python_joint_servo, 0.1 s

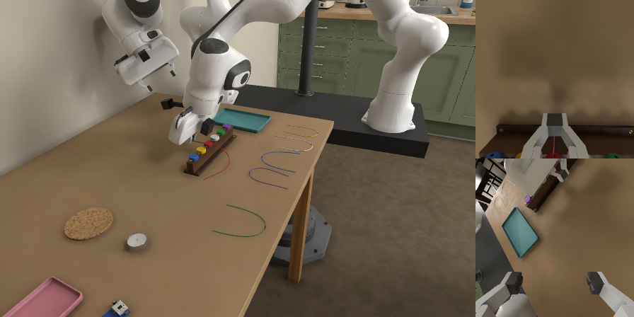R joints -10 -17 -6 159 50 54 92, 422 -366 953, 13 62 -77, 62 -66 -42, 80. L joints 56 46 -13 87 38 39 106, 572 -187 850, -1 -34 -94, -100 6 -1, 0. Camera 1285 251 1292, -78 -32 -53, -37 93 -2
right.servo_j([-0.177, -0.299, -0.097, 2.772, 0.864, 0.934, 1.610])
right.gripper.move(0.080)
left.servo_j([0.970, 0.811, -0.222, 1.516, 0.665, 0.677, 1.853])
left.gripper.move(0.000)

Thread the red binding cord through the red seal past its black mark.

right.servo_j([-0.177, -0.298, -0.098, 2.771, 0.864, 0.935, 1.609])
left.servo_j([0.985, 0.873, -0.211, 1.425, 0.663, 0.667, 1.891])
